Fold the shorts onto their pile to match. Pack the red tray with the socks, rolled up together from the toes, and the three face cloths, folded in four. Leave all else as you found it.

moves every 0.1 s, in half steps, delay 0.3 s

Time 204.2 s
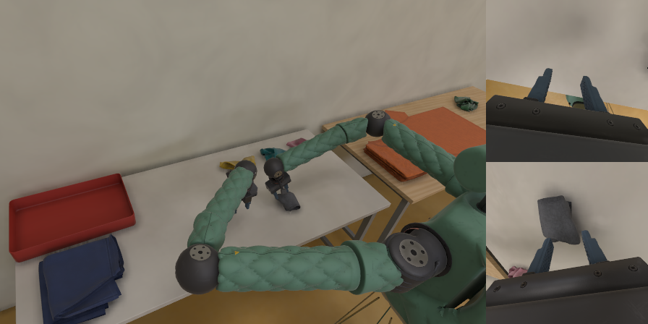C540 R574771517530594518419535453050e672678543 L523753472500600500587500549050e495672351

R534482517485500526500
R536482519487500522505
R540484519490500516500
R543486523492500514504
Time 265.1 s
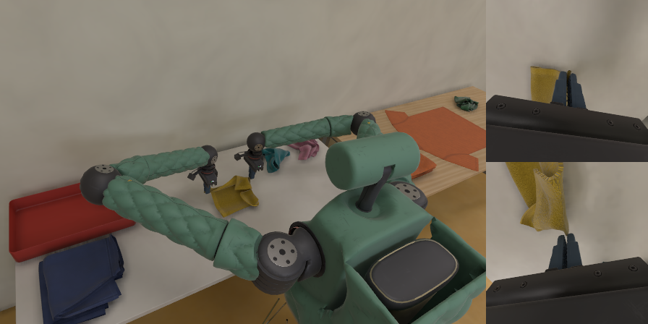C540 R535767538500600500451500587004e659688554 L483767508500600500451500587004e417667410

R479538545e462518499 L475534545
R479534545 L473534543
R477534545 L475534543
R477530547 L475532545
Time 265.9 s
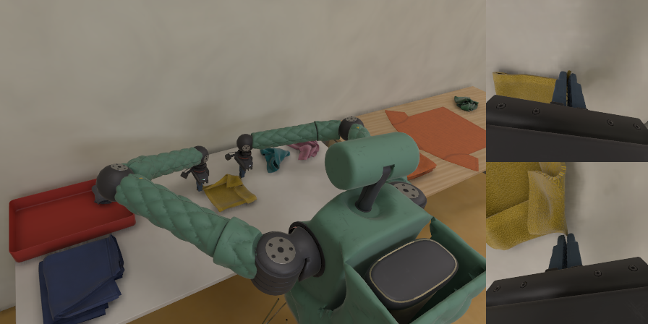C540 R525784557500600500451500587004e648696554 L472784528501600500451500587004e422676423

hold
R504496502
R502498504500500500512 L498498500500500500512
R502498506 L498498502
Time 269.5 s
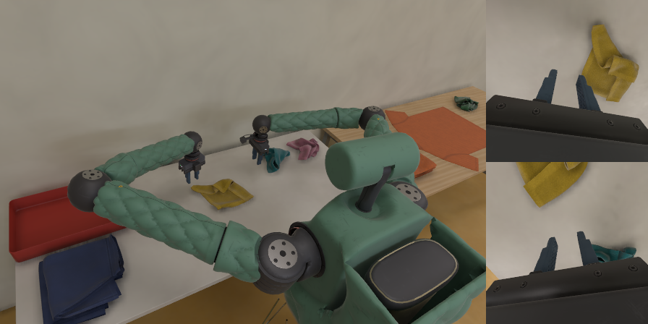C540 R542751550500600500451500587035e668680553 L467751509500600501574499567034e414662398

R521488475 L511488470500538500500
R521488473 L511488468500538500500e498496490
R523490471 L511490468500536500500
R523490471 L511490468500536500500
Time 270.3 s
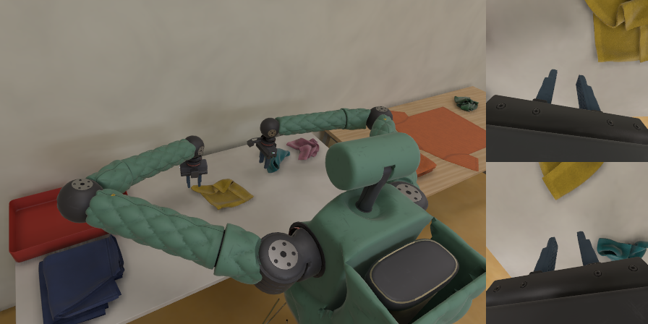C540 R550748540500600500451500587035e675679552 L471748496500600500598500520034e411661388

R521496467 L515494466500536500500
R521496467 L517494468500538500500
R519498470 L513498472500530500500
L506498484500516502500
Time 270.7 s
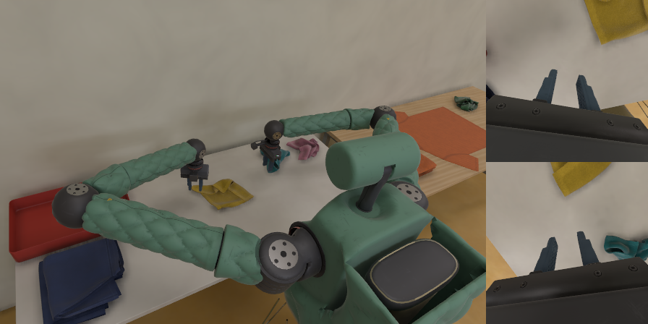C540 R554747533500600500451500587035e678678552 L473747490500600500600500493034e410661383

hold
hold
hold
hold
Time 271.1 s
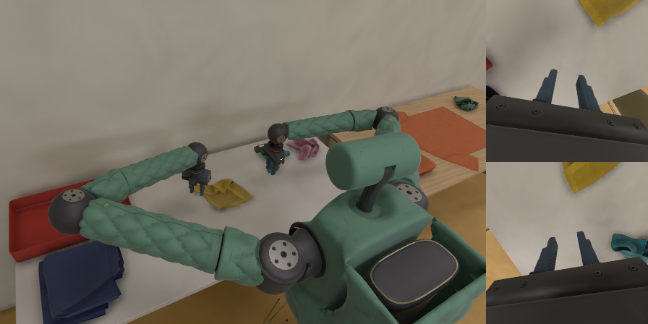C540 R557746528500600500451500587035e680678551 L475746485500600501596500473034e410662380

L493512524500486500503
L483526550500474500504e509510556
L478536565500468500500e510512566
R502498500 L476536567500468500500e512512566
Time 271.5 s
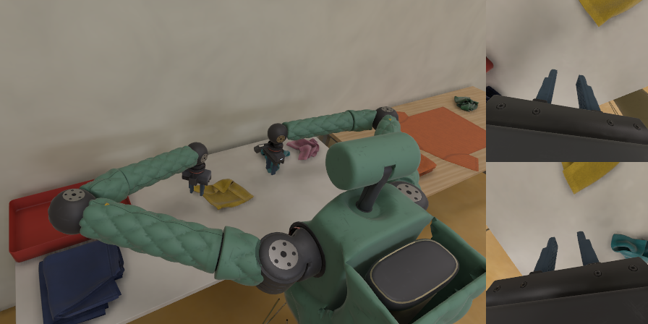C540 R557746528500600500451500587035e680678551 L475746485500600500596500473034e410662380

L476536563500470500500
L478532559500470500503
L478532559502468500500
L476534561502468500500
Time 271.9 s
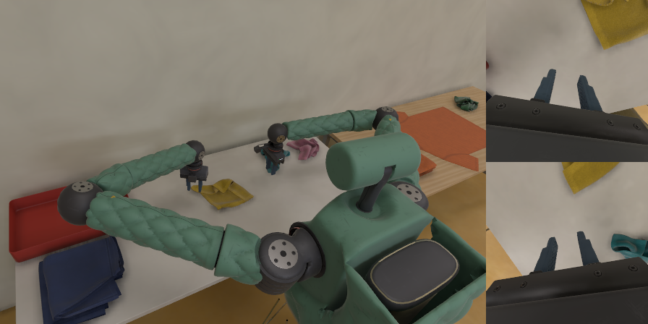C540 R557746528500600500451500587035e680678551 L470754497500600500600500493038e411664390

L476534561502470502500e518520564
L476534561500470502504e520522567
L478532561502470500500e522522567
L481532558502470500500e521526559
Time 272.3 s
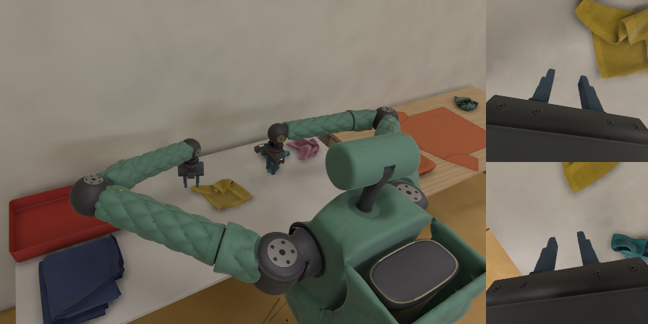C540 R557746528500600500451500587035e680678551 L465761510501600500599499515041e414668401

L487520536
L496506512500494500500
hold
hold
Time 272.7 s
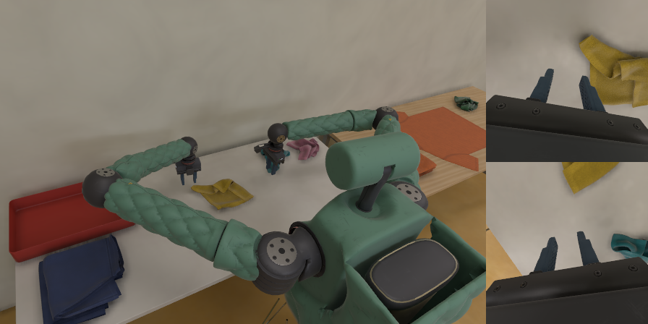C540 R557746528500600500451500587035e680678551 L460769523500600500593500537045e417671411

L504510506506500492497
L506526516508500484496
L504536518509500478500
L503534520511500478500
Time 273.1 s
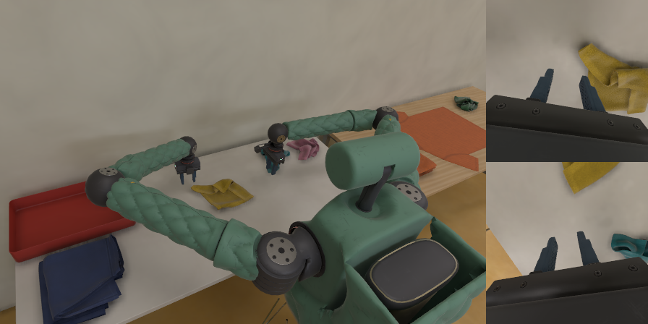C540 R557746528500600500451500587035e680678551 L460770525501600500592500539045e418672413

L506532518511500478500
L508530518511500478497
L508530518511500478500
L506530516511500480500e506546508
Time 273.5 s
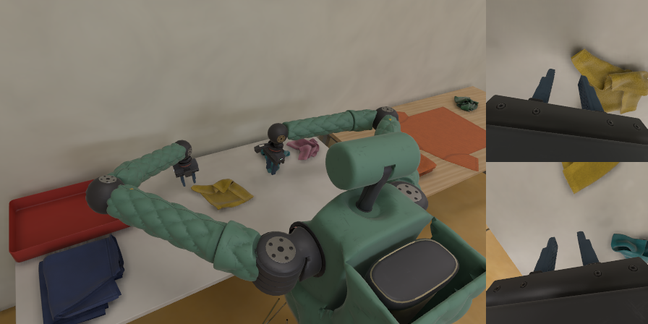C540 R557746528500600500451500587035e680678551 L460777529514599505591485539041e417680411

L506526510506500486500
L504522504
L506518502
L506516500
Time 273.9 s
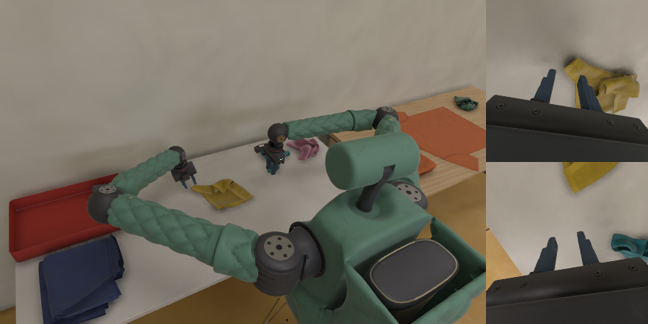C540 R557746528500600500451500587035e680678551 L462784533529595512587469537038e417689410

L506516500
L506516500502500500495
L506510500
L504504500500498500490
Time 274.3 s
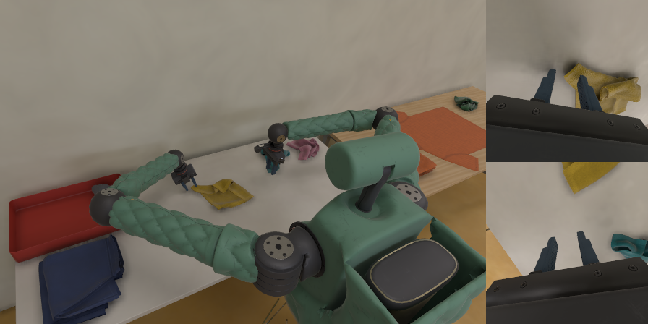C540 R557746528500600500451500587035e680678551 L462788534532594513586466537038e417692411

L506500500
L506498500500500500495
L508498500
L508500500500500500492
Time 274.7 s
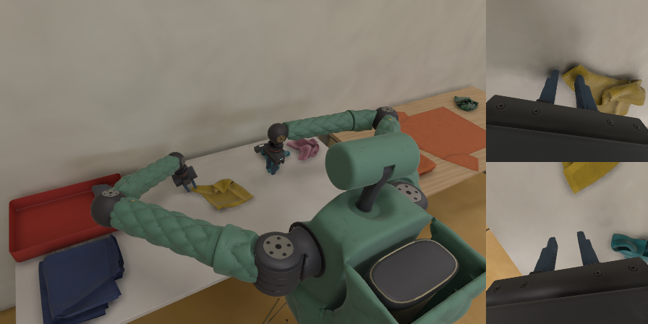C540 R557746528500600500451500587035e680678551 L463791534532594514586466537028e418694411

L506500500
L506498500500500500497
L506498502
L508498502500500500496
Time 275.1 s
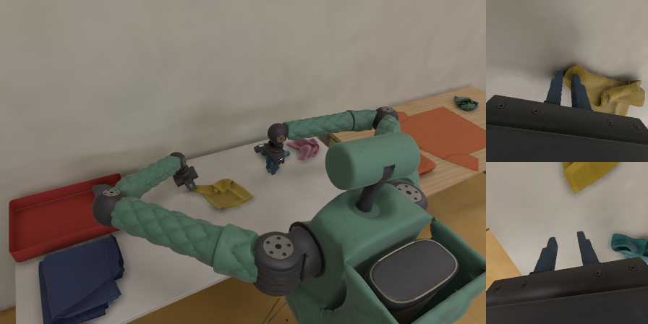C540 R557746528500600500451500587035e680678551 L464792535532594513586465537015e418694412

L506500500
L506500500500500502495
L506498500
L506498500
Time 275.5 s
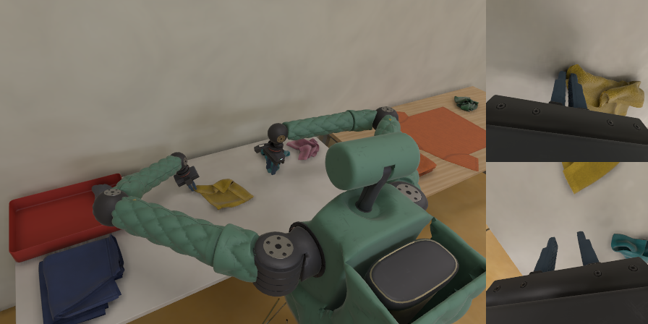C540 R557746528500600500451500587035e680678551 L465792535532594513586465537007e418694413

hold
hold
hold
hold
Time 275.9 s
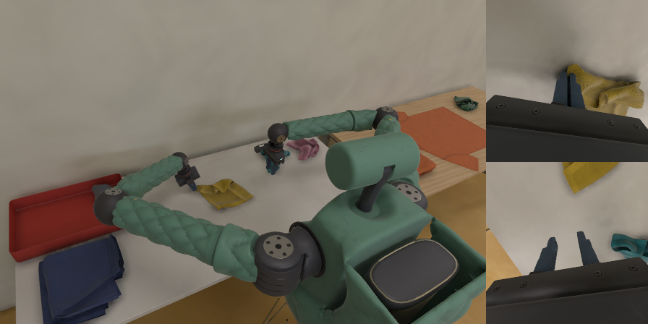C540 R557746528500600500451500587035e680678551 L466792536531594513586466537002e419694413

hold
R506498506496500506503 L506478496500508504500e507490520
R510498514494500512505 L512456494498514508500
R514498518492500516500 L516440494498516512500
R514498518492500516503 L520440493496516512500
R512498518492500516500 L520438495496518512500
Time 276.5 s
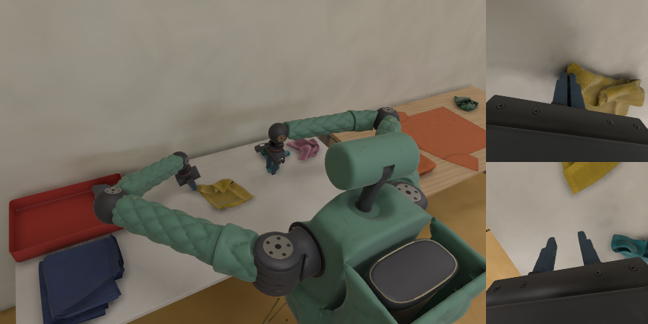C540 R557746529498600498451500587040e682678551 L467790536530595512588468534002e419693414

R512496516492500516500 L520440493496518512500e511466528
R510496516492500516500 L520438491496518512500e511460528
R510498516492500516504 L522436491496518512500
R510500514490500518500 L526434491498522510500
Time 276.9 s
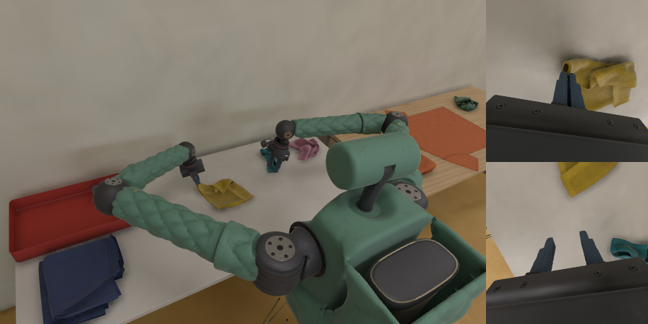C540 R560746533486599492451500587043e692682548 L471778534523597507594476524002e419685416

R510498514490500518503e530512487 L530430489500530510500
R510500516492500518500e528512487 L536426487502534510500
R510500514492500516500 L542424487502534510500
R510504514492500516500 L544424487502534510500
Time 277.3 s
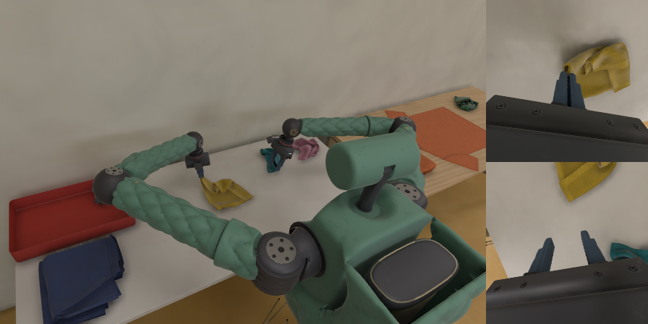C540 R562746537475596485451500587050e701685544 L476765533516599502598484510002e420676418

R508502514490500518504 L544422487500534510500e517460526
R508504514490500518500 L542422485500534510500e517458524
R508504512492500518500 L542424485502532510500e517460522
R506502508492500516500 L538428485502532508500e517468522
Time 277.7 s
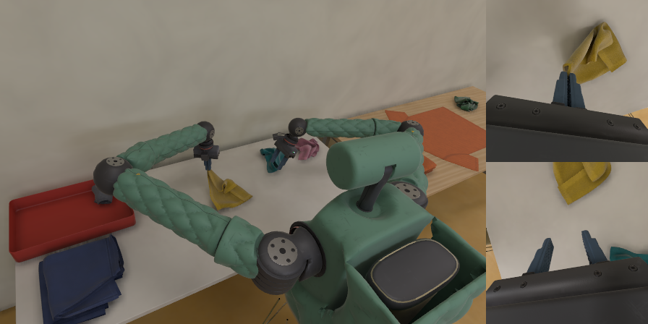C540 R564747541463591479451500587054e709687541 L484750530508600501599492485002e422667420

R502500508492500516500 L532430487500532508500e516468518
R500502508492500516500 L526432489500532506500e516472518
R502502508492502516503 L524436489500530502500e512476512
R502502508492502514500 L524436489500528500500
